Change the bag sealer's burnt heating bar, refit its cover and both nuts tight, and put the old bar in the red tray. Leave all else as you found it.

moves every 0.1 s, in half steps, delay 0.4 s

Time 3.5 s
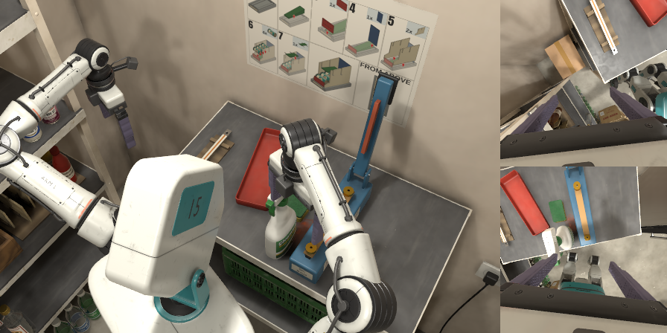C553 R513742404500600500559500419128e532689333 L398765492500600500559500419128e358706430

hold
R500496500 L500494500
R500482500e500482500 L500482500e500482500
R500466500e500464500 L500466500e500464500
R500454500e500456500 L500454500e500456500
R500448500e498456501 L500448500e500456500
R500450500e498456501 L500450500e500456500
R500456500e500458500 L500456500e500456500
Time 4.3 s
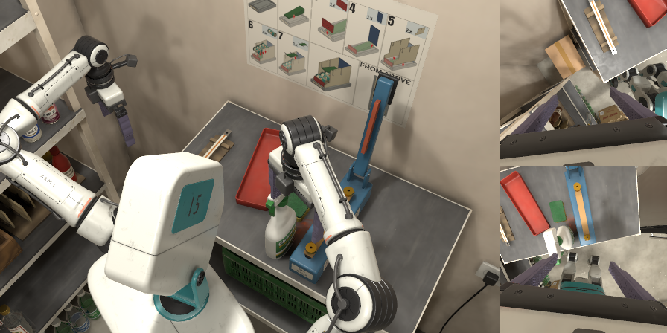C553 R513737405500600500559500419128e532685333 L398760492500600500559500419128e358702430

R500460500e500458500 L500460500e500458500
R500466500e502460499 L500466500e500460500
R500480500e503468498 L500480500e497468500
hold
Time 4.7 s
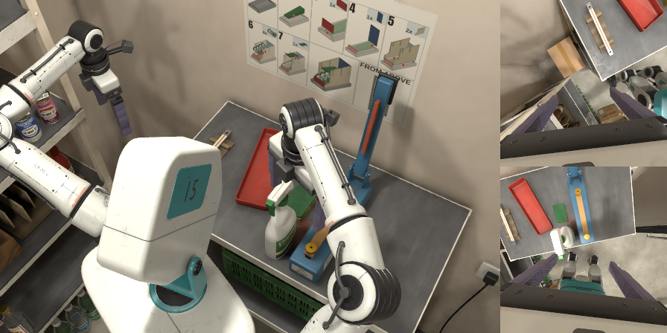C553 R513728404500600500559500419128e531677333 L398751492500600500559500419128e358694430

hold
hold
hold
hold
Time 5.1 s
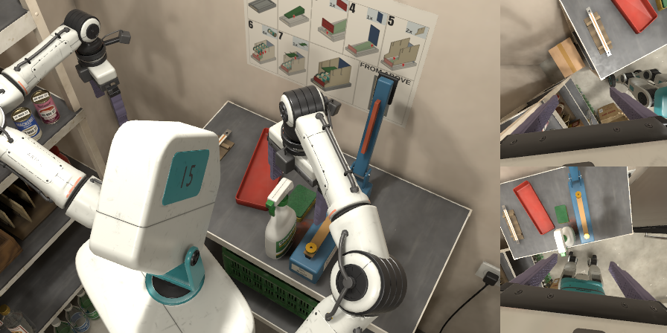C553 R513722404500600500559500419128e532668333 L398745492500600500559500419128e358686430

B501500504
B505500517
B509500536
R500500503 L498502501 B513501550
B514501554
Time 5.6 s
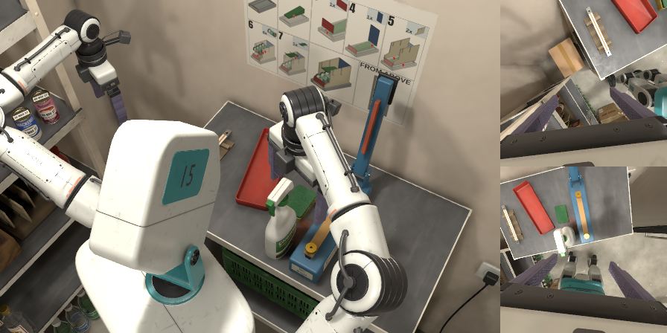C553 R513722404500600500559500419128e532669333 L398745492500600500559500419128e358686430

B513500547
B509500533
B504500515
L503498500
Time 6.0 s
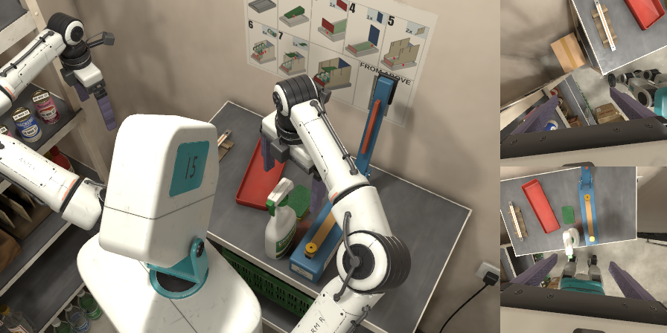C553 R510722413500600500566500425128e535669344 L387745489500600500566500425128e353686423

hold
hold
hold
R500500500
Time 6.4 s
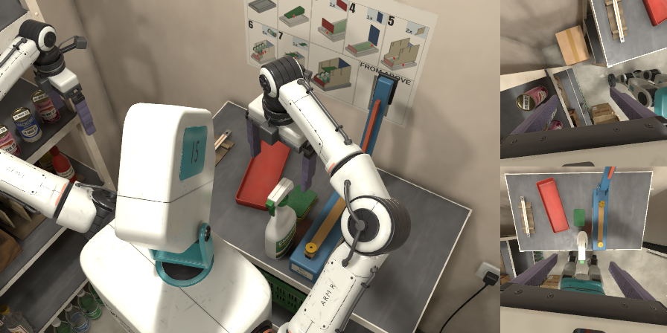C553 R505722423500600500574500432128e538669356 L375745486500600500574500432128e348686416

hold
hold
R510516493503492498460
R522534486506482495460
R537554476511472492460
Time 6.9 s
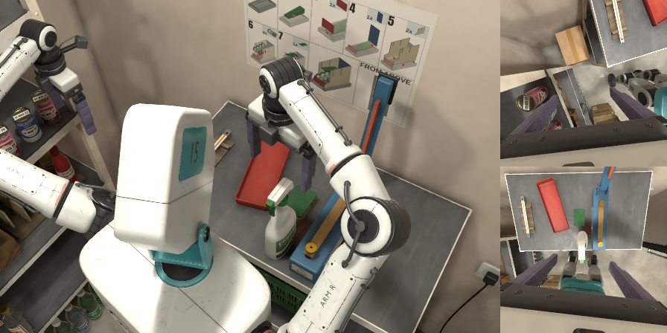C553 R505722422500600500573500432128e538669356 L375745486500600500573500432128e348686416

R548572471515466489460
R553584467516462491460e570528440
R553588467516460491460e568534437
R543594471514466492500e560542447
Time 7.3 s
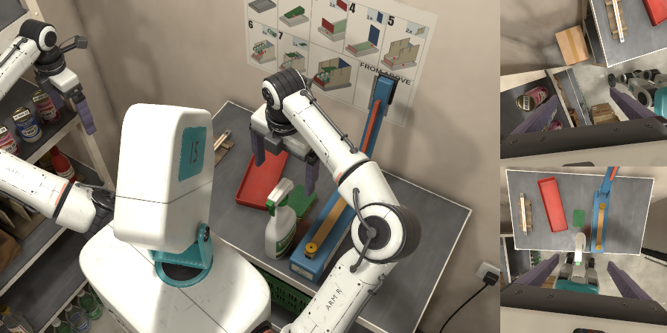C553 R510729419503600505581500442098e545670351 L375745486500600500573500432128e348686416

R532600477514472495500e551546461
R521602485508480497500
R512596489504490499500
R506582495502496499500
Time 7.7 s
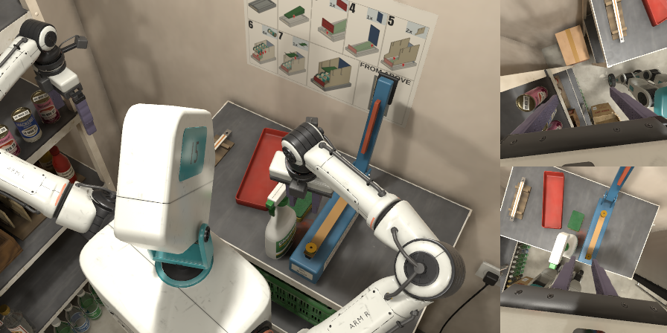C553 R521749412507598519594500467040e559678338 L375745486500600500573500432128e348686416

R502566499
R500548500500500500500e502512513
R499534498
R500516500
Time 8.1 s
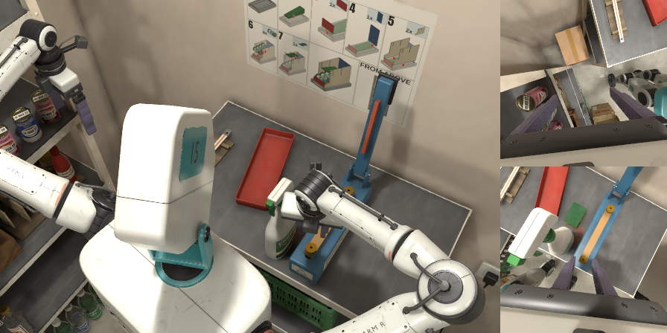C553 R524768410506597524597500477040e566686336 L375745486500600500573500432128e348686416

hold
R500500500
hold
hold
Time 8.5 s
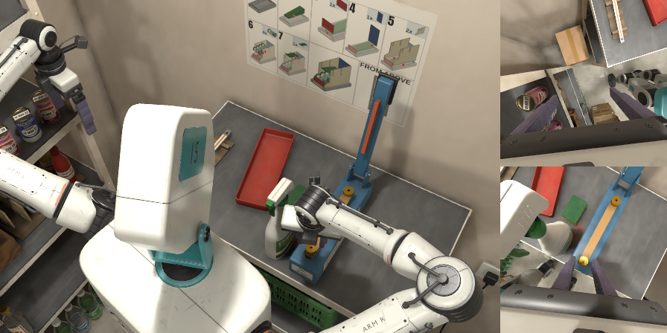C553 R524777410506597524597500477040e567690339 L375745486500600500573500432128e348686416

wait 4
R502520499500500500496
R502538499
R500542500
R501534502
R500520500500500500481
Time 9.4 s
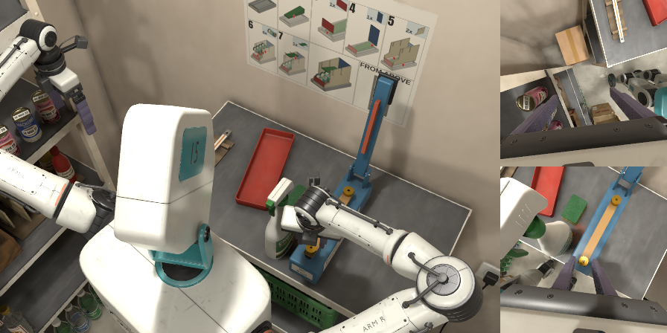C553 R524779410506597524597500477040e567690339 L375745486500600500573500432128e348686416

hold
hold
R500502500500494500500
R500502500500458500500
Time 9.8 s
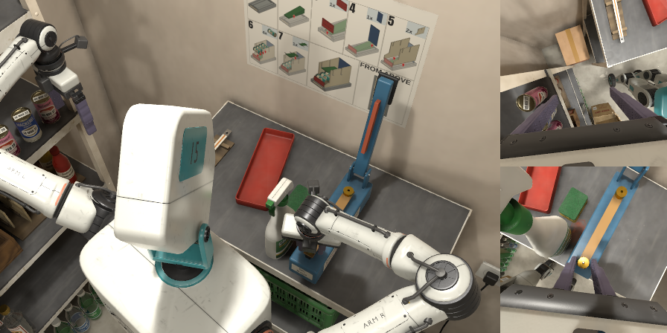C553 R524786410506597524597500477027e568694342 L375745486500600500573500432128e348686416

R500502500500420500490e521522468
R500502500500404500500
R500502500500402500500
R500502500500400500500e523568488
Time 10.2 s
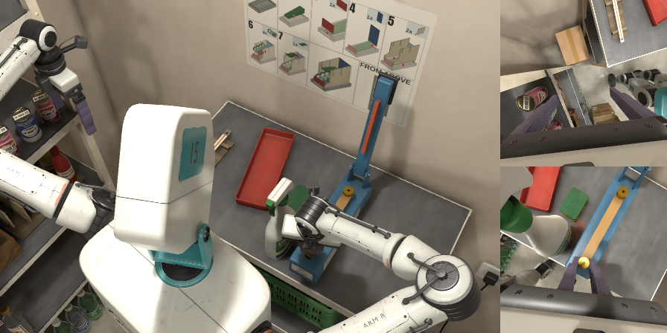C553 R524786410503597525599500490027e569695340 L375745486500600500573500432128e348686416

R500502500502394499500e524602500
R500502500502390499500e513598518
R500502500500386500500
R502502499500382500500
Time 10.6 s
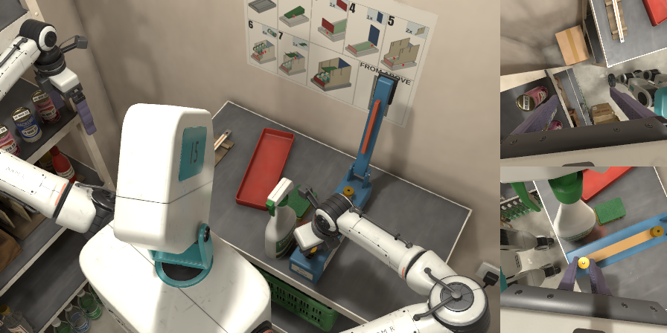C553 R524786410485597520580500560026e574705335 L375745486500600500573500432128e348686416

R502502499502382499500
R502502499502392499510
R502502499500432500500
R500502500500482500500e496494508
